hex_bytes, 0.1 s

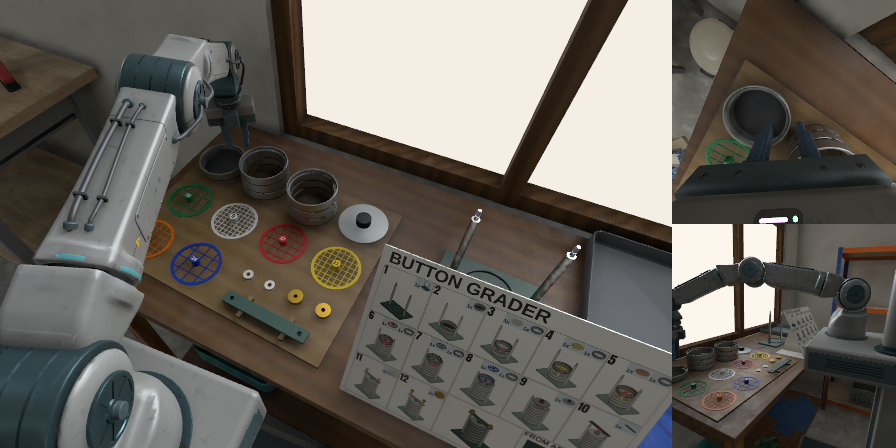R -241 666 798, 0 100 0, 98 0 21, 33. Base. Camera 753, 1 78 63, 100 -2 0

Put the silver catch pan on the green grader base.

80A81683B800800800B3D800800800
